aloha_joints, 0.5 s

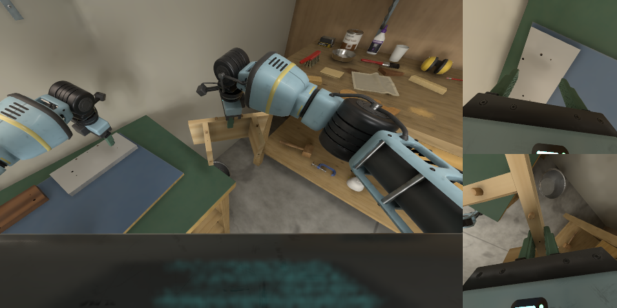R joints 90 2 -76 58 -112 89 -47, 580 6 185, 18 4 -98, 97 18 18, 18. L joints 72 53 -61 76 51 -85 -4, 565 491 129, 24 31 -92, -35 -86 -38, 83. Torso joints 511. Base. Head 0 50. Camera 98 0 582, 64 0 -77, 0 -100 0
[1.260, 0.922, -1.072, 1.332, 0.897, -1.483, -0.066, 0.75, 1.578, 0.031, -1.328, 1.012, -1.946, 1.554, -0.820, 0.16, 0.511, 0.000, 0.000, 0.000, -0.001, 0.873]

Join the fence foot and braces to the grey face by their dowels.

[1.165, 0.927, -0.980, 1.220, 0.760, -1.366, 0.643, 1.00, 1.580, 0.031, -1.326, 1.011, -1.943, 1.559, -0.820, 0.01, 0.512, 0.000, 0.000, 0.000, -0.001, 0.873]
